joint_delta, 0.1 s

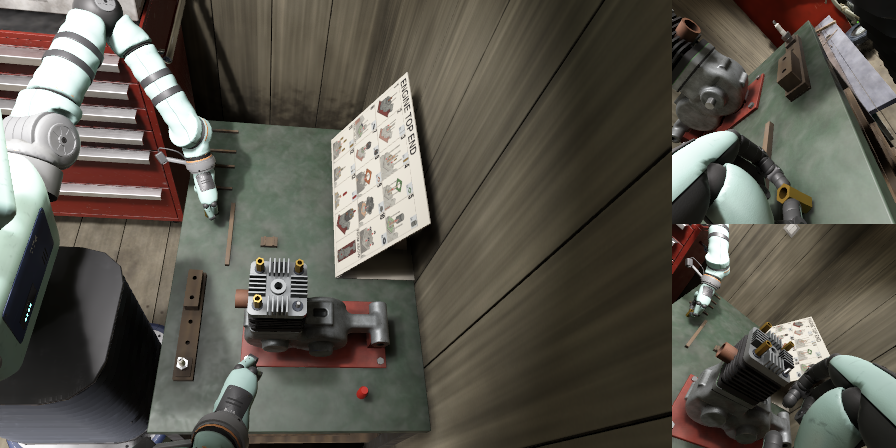R joints 70 80 -28 112 138 -78 5, 475 -183 1081, 7 20 -98, 36 91 21, 14, tips 14 20 91, 14 58 92, 6 36 62. L joints 35 104 -58 131 118 -22 -43, 348 287 799, 2 -5 -100, -44 90 -5, 3, tips 15 -27 90, 15 -48 92, 5 -36 56. Torso joints 179. Base. Camera 512 -331 1797, 12 51 -85, 99 -2 13

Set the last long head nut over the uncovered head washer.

R500500500500500500500499t500500500i500500500m500500500 L547512522522459466631497t501493497i501505497m501500497 B500500500
